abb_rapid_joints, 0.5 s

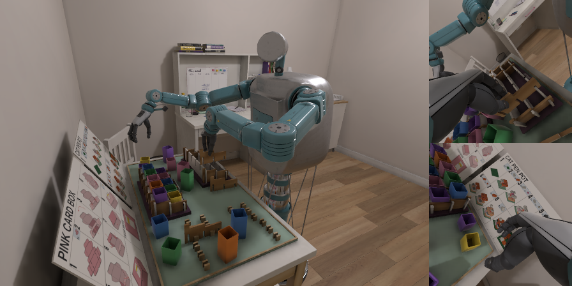R joints 76 19 -43 50 59 -69 -19, 694 -194 161, 0 -1 -100, 83 56 0, 63, tips 15 8 124, 24 85 125, 7 85 125. L joints 83 41 -80 117 84 -58 -7, 410 54 159, 0 1 -100, -17 99 1, 1, tips 15 -39 124, 24 -55 125, 7 -55 125. Torso joints 297. Base. Camera 651 943 564, -27 -89 -37, -96 28 2
T_ROB_R: MoveAbsJ [76.2,19.4,-42.7,50.1,59.0,-68.7,-18.6], vmax, fine, tool0;
T_ROB_R: g_MoveTo 62.5;
T_ROB_R: Set_thumb [15.0,7.9,124.2];
T_ROB_R: Set_index [24.0,85.5,125.1];
T_ROB_R: Set_middle [6.6,85.3,125.3];
T_ROB_L: MoveAbsJ [82.6,41.3,-80.3,117.2,83.9,-58.4,-6.8], vmax, fine, tool0;
T_ROB_L: g_MoveTo 1.0;
T_ROB_L: Set_thumb [15.1,-39.3,124.3];
T_ROB_L: Set_index [24.3,-55.3,125.0];
T_ROB_L: Set_middle [7.2,-55.4,125.4];
Set_torso [296.7];
Set_base [0.0,0.0,0.0];

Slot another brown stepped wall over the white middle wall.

T_ROB_R: MoveAbsJ [76.1,19.3,-42.7,49.9,59.0,-68.5,-18.7], vmax, fine, tool0;
T_ROB_R: Set_thumb [15.1,8.0,124.2];
T_ROB_R: Set_index [24.1,85.5,125.0];
T_ROB_R: Set_middle [6.5,85.5,125.3];
T_ROB_L: MoveAbsJ [84.5,17.7,-83.1,100.9,77.0,-58.1,1.8], vmax, fine, tool0;
T_ROB_L: g_MoveTo 0.0;
T_ROB_L: Set_thumb [16.2,-53.0,119.3];
T_ROB_L: Set_index [22.7,-48.7,122.4];
T_ROB_L: Set_middle [6.3,-48.3,122.2];
Set_torso [298.4];
Set_base [0.0,-0.1,0.0];
